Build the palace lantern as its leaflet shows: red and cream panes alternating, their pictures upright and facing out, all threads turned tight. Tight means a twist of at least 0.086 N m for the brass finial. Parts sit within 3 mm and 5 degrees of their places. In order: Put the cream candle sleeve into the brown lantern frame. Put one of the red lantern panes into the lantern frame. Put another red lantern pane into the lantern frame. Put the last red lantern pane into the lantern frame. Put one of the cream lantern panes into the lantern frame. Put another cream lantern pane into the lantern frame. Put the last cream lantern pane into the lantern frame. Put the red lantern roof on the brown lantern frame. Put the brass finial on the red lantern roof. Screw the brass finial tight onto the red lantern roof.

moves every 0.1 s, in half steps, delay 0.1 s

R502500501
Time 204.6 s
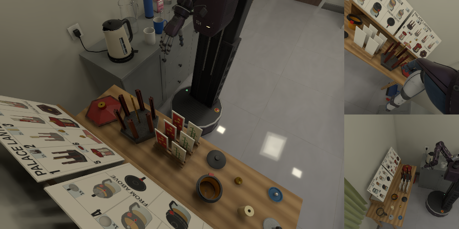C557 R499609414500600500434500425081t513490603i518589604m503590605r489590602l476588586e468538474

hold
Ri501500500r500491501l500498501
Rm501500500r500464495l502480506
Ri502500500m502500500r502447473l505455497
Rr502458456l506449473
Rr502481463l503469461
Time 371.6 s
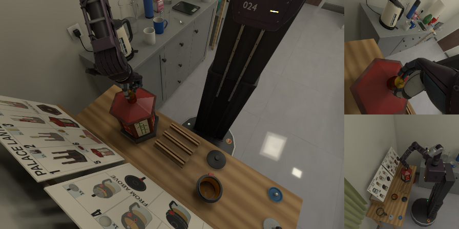C557 R458617355495598480522521595028t512519605i520560605m505560605r491534556l482532550e449531392

Rt500499500i500494500m500495500
Rt500499500i499499500m500494500
Rt501506499i499498499m500498499
Rt501512497i499496498m500498498r500500498l500501499
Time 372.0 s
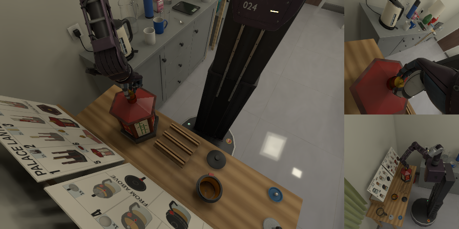C557 R458617355495598480522521595025t512518605i520556606m505555606r491534556l482532550e449531392

Rt501511498l501500498
Rt501509498r500500497l501501498
R503498503500510500500m500496499l501500498
R503500503500532500500r500500498l500500498
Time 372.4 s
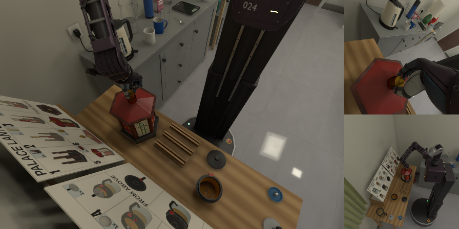C557 R458617355495598480522521595023t513521604i520556605m505557605r491534553l482533548e449531393

R504500501500562500500e498498512
R506500502500590500500t501510498i499495499r500500498l500500498
R506500500500610500500t501511497r500500498
R506500500500618500500t501512497i499495499m500496498r500500498l501501498
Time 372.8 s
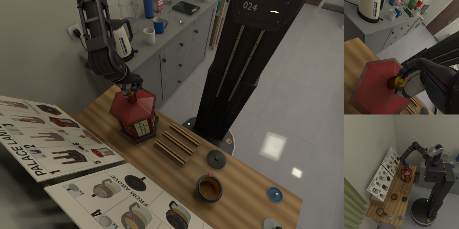C557 R458617355486598484563521575023t512520604i520556605m505556605r492534551l482533545e448531396

R507500498500620500500t502512497r500501498e498500548
R505498497500622500500r500501498l500501499
R505498497500622500500l500501499
R505500497500620500500
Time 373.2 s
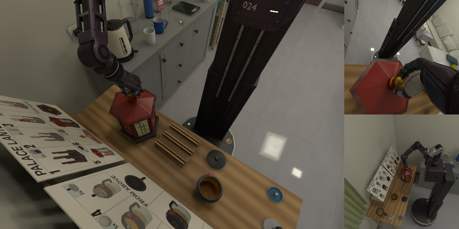C557 R458617354479598500598521505023t511521604i520556605m505556605r492535549l482534544e448532406

R504500499498620499500
R502500499498620499500r500501499
R502498499498616499500
R502498499500606500500
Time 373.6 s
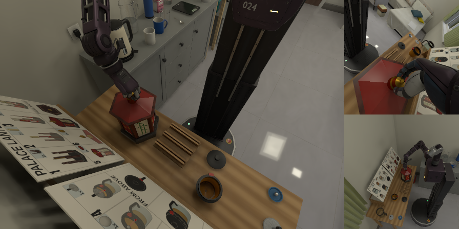C557 R458617354485598515570521432023t511521604i520556605m505556605r492535548l482535543e449531417

R502500499500600500500
R502500499499596502500
R502500499499596502500t504511498m500495499r500501499
R502500501499598502500
